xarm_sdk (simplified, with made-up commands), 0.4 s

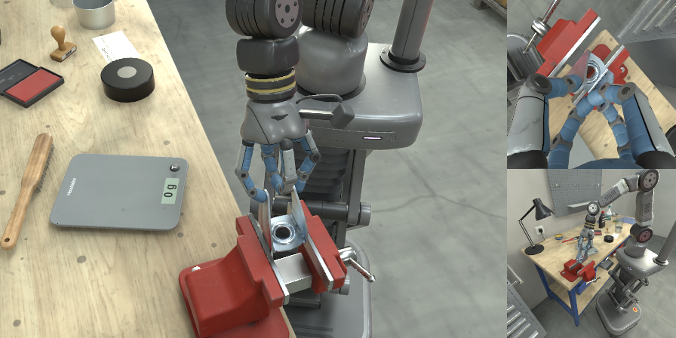R 391 -62 1114, 34 16 -93, 44 -90 1, 35, tips 0 -23 122, 4 0 114, 0 25 122, -4 0 114. Camera 847 -53 1631, -68 -7 -73, -12 99 2
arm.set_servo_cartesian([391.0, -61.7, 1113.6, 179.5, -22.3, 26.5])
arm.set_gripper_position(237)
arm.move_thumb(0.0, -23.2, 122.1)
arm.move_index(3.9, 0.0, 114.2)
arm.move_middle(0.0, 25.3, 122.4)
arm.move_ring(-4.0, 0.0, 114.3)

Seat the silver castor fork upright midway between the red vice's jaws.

arm.set_servo_cartesian([386.0, -49.1, 1113.5, 179.9, -22.4, 27.3])
arm.set_gripper_position(136)
arm.move_thumb(0.0, 2.8, 107.1)
arm.move_index(-9.1, 0.0, 104.2)
arm.move_middle(0.0, -12.8, 98.3)
arm.move_ring(9.1, 0.0, 104.2)
